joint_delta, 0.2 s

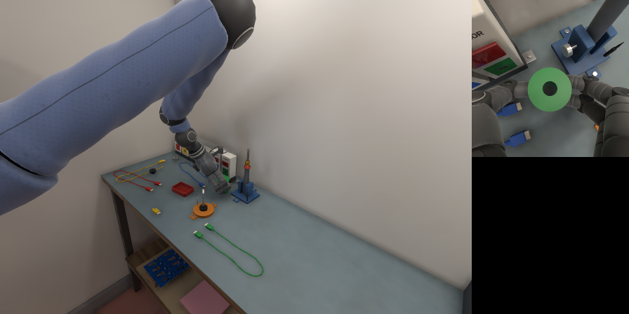R joints -20 124 -12 115 -66 -11 -52, 503 -816 806, -5 -54 -84, -100 9 0, 40, tips 0 -34 159, 15 27 160, -15 28 160. Torso joints 513. Base. Camera -292 -547 1354, 83 -33 -45, -35 -94 4

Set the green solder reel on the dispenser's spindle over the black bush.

R529510491510490514497485t500509496i500493497m500492496 B500500500
